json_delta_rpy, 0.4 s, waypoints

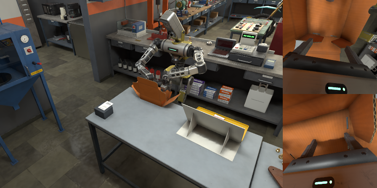R 436 -34 815, 1 0 -100, 6 -100 0, 90. L 413 138 900, -15 -1 -99, -99 -3 15, 106. Base. Camera 1669 894 1883, -63 -53 -56, -63 78 -3

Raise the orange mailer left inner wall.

{"right": {"position": {"x": -1.3, "y": -0.2, "z": -10.9}, "rotation": {"roll": 0.2, "pitch": 0.5, "yaw": 0.1}}, "left": {"position": {"x": -0.6, "y": 0.5, "z": -13.7}, "rotation": {"roll": 0.3, "pitch": -4.6, "yaw": 0.0}, "grip": 0.99}}
